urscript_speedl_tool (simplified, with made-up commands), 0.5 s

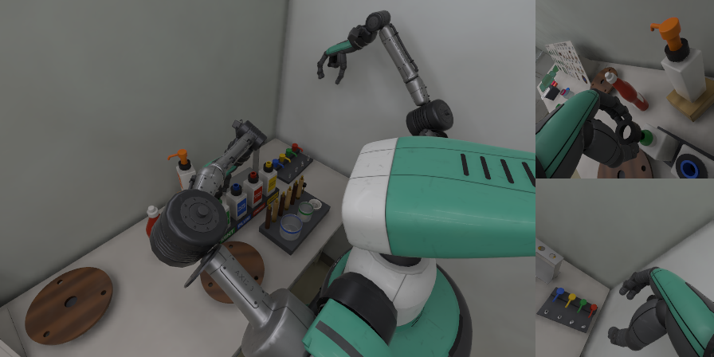R 249 339 906, 0 100 0, -74 0 67, 53, tips 15 13 124, 24 80 126, 7 81 125, -10 40 66, -22 39 59. L -122 557 523, 0 100 0, 96 0 28, 33, tips 16 -22 124, 24 -69 125, 6 -70 125, -10 -42 56, -22 -42 51. Base. Camera 800, 5 69 72, 100 -7 0

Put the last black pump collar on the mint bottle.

right: speedl(in_tool([0.000, 0.000, 0.000, 0.00, 0.00, 0.00]), a=5)
right: rq_move(115)
right: set_thumb([0.000, 0.000, 0.000])
right: set_index([0.000, 0.000, 0.000])
right: set_middle([0.000, 0.000, 0.000])
right: set_ring([0.000, 0.000, 0.000])
right: set_little([0.000, 0.000, 0.000])
left: speedl(in_tool([0.003, -0.005, 0.007, 0.00, 0.00, -0.02]), a=5)
left: rq_move(208)
left: set_thumb([0.000, 0.000, 0.000])
left: set_index([0.000, 0.000, 0.000])
left: set_middle([0.000, 0.000, 0.000])
left: set_ring([0.000, 0.000, 0.000])
left: set_little([0.000, 0.000, 0.000])
set_base([0.000, 0.000, 0.000])
